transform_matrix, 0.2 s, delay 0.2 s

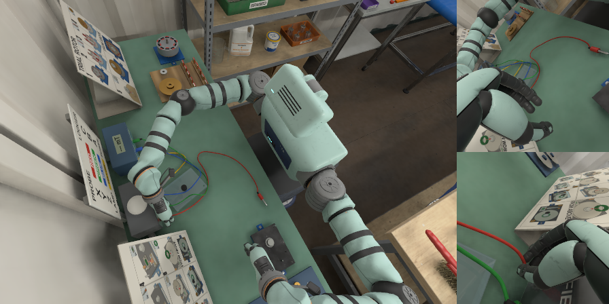R 599 64 45, 0 0 -100, 0 100 0, 5, tips 15 33 103, 17 50 104, 4 51 105. L 415 304 202, 0 1 -100, 0 100 1, 23, tips 13 -21 104, 18 -57 105, 3 -57 105. Base. Camera 543 242 859, -27 -35 -90, -90 43 10
right matrix: -1.000 -0.005 -0.004 0.599 -0.005 1.000 0.004 0.064 0.004 0.004 -1.000 0.045; gripper: 0.005; thumb: 0.015 0.033 0.103; index: 0.017 0.050 0.104; middle: 0.004 0.051 0.105
left matrix: -1.000 0.002 0.001 0.415 0.002 1.000 0.006 0.304 -0.001 0.006 -1.000 0.202; gripper: 0.023; thumb: 0.013 -0.021 0.104; index: 0.018 -0.057 0.105; middle: 0.003 -0.057 0.105
base: 0.000 0.000 0.000

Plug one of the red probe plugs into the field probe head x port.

right matrix: -1.000 -0.003 -0.001 0.613 -0.003 1.000 0.004 0.063 0.001 0.004 -1.000 0.045; gripper: 0.000; thumb: 0.015 0.047 0.097; index: 0.017 0.041 0.101; middle: 0.004 0.045 0.103
left matrix: -1.000 0.002 -0.001 0.417 0.002 1.000 0.007 0.304 0.001 0.007 -1.000 0.202; gripper: 0.024; index: 0.018 -0.058 0.105
